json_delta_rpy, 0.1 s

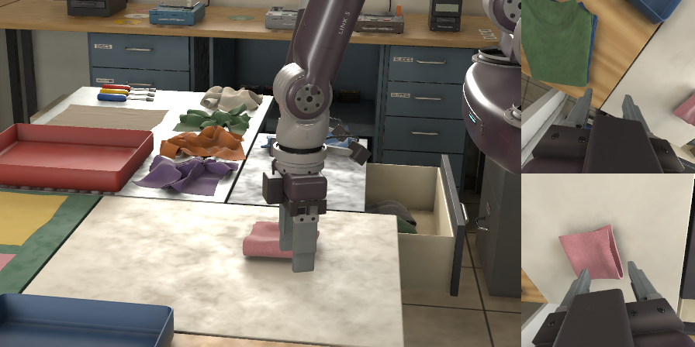R 441 -131 875, 1 26 -97, -7 -96 -26, 70. L 399 303 973, 0 0 -100, 35 -94 0, 56. Base. Camera 331 1312 1456, 11 -93 -34, -99 -12 2

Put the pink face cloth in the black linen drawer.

{"right": {"position": {"x": 1.3, "y": 4.9, "z": -0.8}, "rotation": {"roll": -1.8, "pitch": 0.4, "yaw": 0.5}, "grip": 0.80}}
